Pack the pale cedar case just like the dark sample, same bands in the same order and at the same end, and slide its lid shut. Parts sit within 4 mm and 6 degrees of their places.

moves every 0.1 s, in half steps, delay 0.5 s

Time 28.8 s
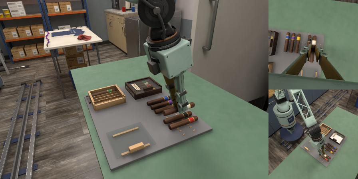C529 R533588379526595515537504407019e420433355

R406502569507500515500
R406504569506498513500
R405506568506498513500
R405508568508498512500
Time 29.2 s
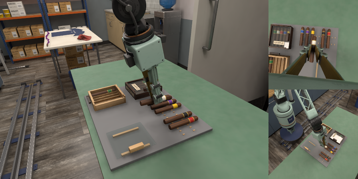C529 R516588392522596519536510407019e413428359

R406508569508498512500
R408510568508498512500
R410512567505498512500
R414510563505498512500
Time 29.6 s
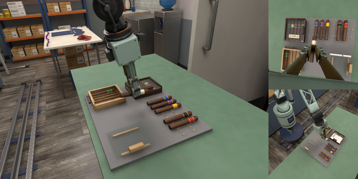C529 R496588406516596522535516408019e404423365

R429510552505498509500
R447508537504498507500
R468506522
R486504512
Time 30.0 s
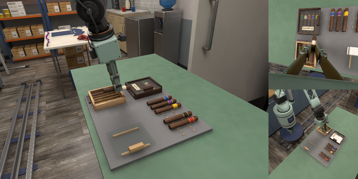C529 R475590423509596526534522408019e396419373

R497502505503498503500
hold
R500500500
hold
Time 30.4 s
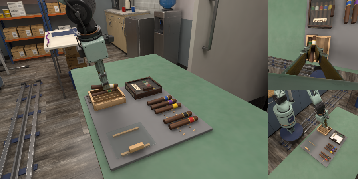C529 R463592431506596527534524409019e392417378

hold
R500506500
R498514501
R498524501
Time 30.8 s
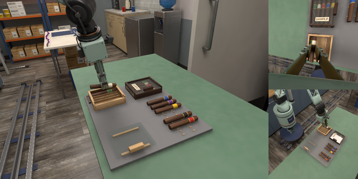C529 R462592432504596529534526410019e392418378

R500528500
R500530500
R501528502
R503522500
R503516500
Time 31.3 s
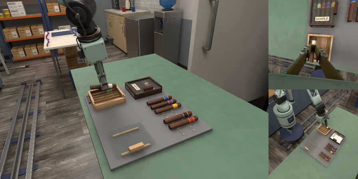C529 R462593432504596529534526410019e393418378

R503506500
R501502502500500500510
R500500500500500500504
hold
